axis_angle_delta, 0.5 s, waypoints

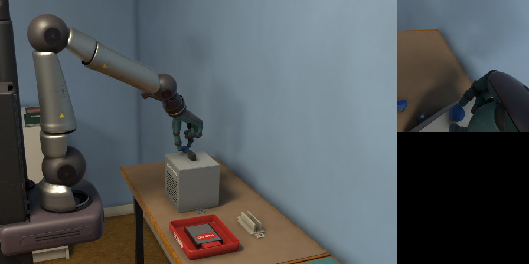R 444 114 1009, -1 0 -100, 86 50 -1, 17, tips 15 24 124, 15 70 125, 6 43 74, -10 41 65, -22 39 59. Camera -39 -1246 1493, 35 89 -29, 93 -36 1

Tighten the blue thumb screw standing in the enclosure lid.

position: 0.1 0.1 0.0; rotation: 0.01 0.00 1.00 59.1; gripper: 1.7; thumb: 0.0 0.0 0.0; index: 0.0 -0.1 0.0; middle: 0.0 0.0 0.0; ring: 0.0 0.0 -0.1; little: 0.0 0.0 0.0
